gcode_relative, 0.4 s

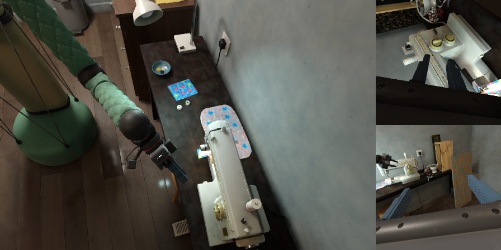R 844 -30 368, 54 84 -7, 84 -53 13, 110. L 837 691 261, 71 49 -51, -62 7 -78, 33. Camera 1024 606 965, -44 19 -88, 28 96 7

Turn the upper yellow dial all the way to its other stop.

T1 G91 G1 X0.0 Y-0.1 Z0.0
T2 G91 G1 X26.9 Y6.3 Z-18.3 A13.2 B8.5 C7.6 S33.2
